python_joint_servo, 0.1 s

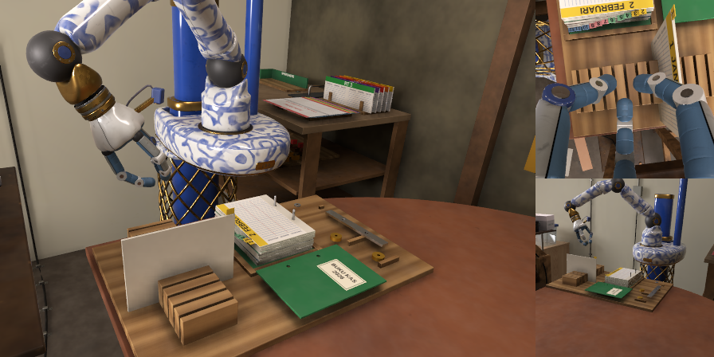R joints 48 44 -11 80 29 86 -31, 393 -310 232, 7 56 -83, 81 -51 -28, 21, tips 0 -18 147, 16 9 147, -16 9 146. Torso joints 550. Base. Camera 1071 -517 524, -77 51 -39, 53 84 6
arm.servo_j([0.839, 0.775, -0.191, 1.388, 0.498, 1.503, -0.535])
arm.gripper.move(0.021)
arm.move_thumb(0.000, -0.018, 0.147)
arm.move_index(0.016, 0.009, 0.147)
arm.move_middle(-0.016, 0.009, 0.146)
torso.move(0.550)
base.move(0.000, 0.000, 0.000)

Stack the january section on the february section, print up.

arm.servo_j([0.763, 0.764, -0.191, 1.315, 0.380, 1.405, -0.634])
arm.gripper.move(0.020)
arm.move_index(0.017, 0.009, 0.147)
